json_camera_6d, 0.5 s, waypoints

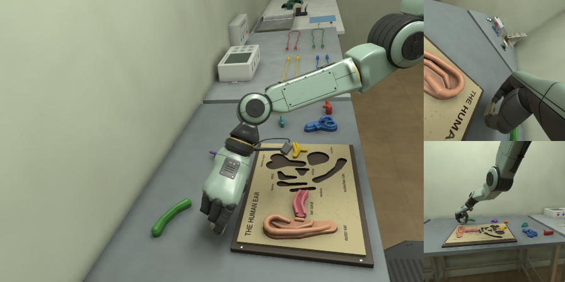R 23 183 752, -17 80 57, -37 49 -79, 17, tips 20 30 148, 20 81 150, 8 52 80, -13 49 71. Camera 583, -14 -85 -50
{"arm": {"position": [0.023, 0.183, 0.752], "rotation": [0.913, 0.347, -0.213, -0.370, 0.487, -0.791], "gripper": 0.017, "thumb": [0.020, 0.030, 0.148], "index": [0.020, 0.081, 0.150], "middle": [0.008, 0.052, 0.080], "ring": [-0.013, 0.049, 0.071]}}

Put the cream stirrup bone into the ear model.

{"arm": {"position": [0.056, 0.102, 0.854], "rotation": [0.952, 0.284, -0.119, -0.252, 0.497, -0.831], "gripper": 0.002, "thumb": [0.020, 0.039, 0.147], "index": [0.021, 0.073, 0.148], "middle": [0.008, 0.054, 0.076], "ring": [-0.013, 0.052, 0.068]}}
